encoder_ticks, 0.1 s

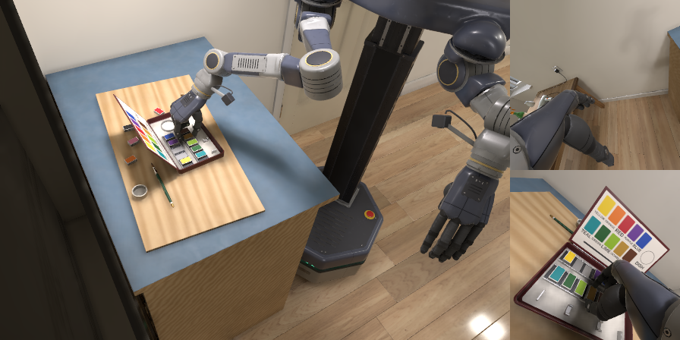R joints -24 92 109 111 -47 -57 -77, 447 -395 34, 0 0 -100, 88 -47 -1, 14, tips 15 27 124, 15 66 125, 7 45 63, -10 42 56, -22 42 51. L joints 51 81 -50 95 60 -99 28, 537 282 247, 0 0 -100, -100 0 0, 96, tips 15 12 123, 21 -106 124, 4 -106 125, -13 -107 122, -28 -104 102. Torso joints 520. Base. Camera 1093 145 877, -58 -28 -76, -51 86 8
1777,3094,3293,3311,1517,1398,1175,14,15,27,124,15,66,125,7,45,63,-10,42,56,-22,42,51,2631,2966,1481,3126,2734,925,2364,96,15,12,123,21,-106,124,4,-106,125,-13,-107,122,-28,-104,102,520,0,0,2048

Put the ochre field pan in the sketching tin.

1776,3097,3290,3312,1512,1396,1177,14,15,25,124,15,67,125,7,45,62,-10,42,56,-22,42,51,2631,2966,1481,3126,2734,925,2364,96,15,12,123,21,-106,124,4,-106,125,-13,-107,122,-28,-104,102,520,0,0,2048
